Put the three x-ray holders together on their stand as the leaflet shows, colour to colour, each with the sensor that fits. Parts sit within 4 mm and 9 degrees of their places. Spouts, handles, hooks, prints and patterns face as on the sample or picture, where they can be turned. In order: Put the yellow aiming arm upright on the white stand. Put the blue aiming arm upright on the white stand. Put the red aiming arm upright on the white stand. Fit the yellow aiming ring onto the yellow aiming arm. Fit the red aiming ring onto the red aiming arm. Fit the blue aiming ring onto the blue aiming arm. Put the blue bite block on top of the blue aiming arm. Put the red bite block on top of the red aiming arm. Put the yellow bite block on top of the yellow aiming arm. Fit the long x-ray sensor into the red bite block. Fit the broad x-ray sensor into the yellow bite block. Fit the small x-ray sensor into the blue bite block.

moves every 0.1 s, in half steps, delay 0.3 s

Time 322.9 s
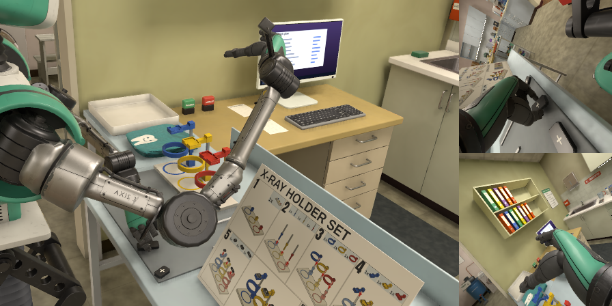C527 R513569521435517574569472567096t515488623i521606624m504606625r487607622l472604602e489621415 L459693490534594509471502596010t514471625i516435626m506456567r490459561l478460555e379634568

L517436522499464498500
L520444528500464500500
L521450532500462500500
L523454531499462498500
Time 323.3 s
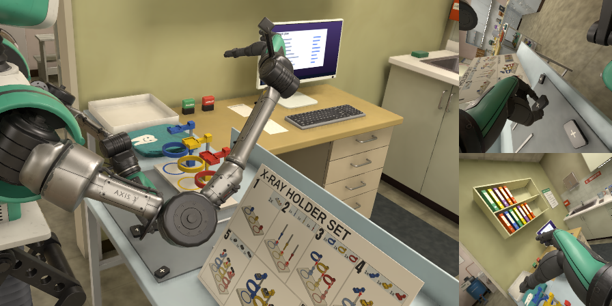C527 R513569521435517574569472567096t515488623i521606624m504606625r487607622l472604602e489621415 L461679492533593515454502589010t515471625i516435626m506456568r490458560l478460555e378633569

L524458533499462498500e514494498
L524462535500464500500
L525464537502464499500
L525468537502464499500
